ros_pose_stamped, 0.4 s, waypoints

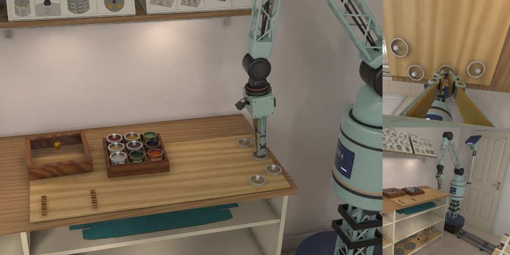R 465 -53 48, -13 1 -99, -4 -100 0, 12. Camera 1190 1565 1066, -24 -85 -47, -97 26 2
pose: {position: {x: 0.4654, y: -0.0527, z: 0.0478}, orientation: {x: -0.998, y: 0.018, z: 0.066, w: 0.003}}
gripper: {position: 0.0122}

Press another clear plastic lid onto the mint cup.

pose: {position: {x: 0.4795, y: -0.0528, z: 0.0683}, orientation: {x: -0.998, y: 0.018, z: 0.065, w: 0.003}}
gripper: {position: 0.0002}
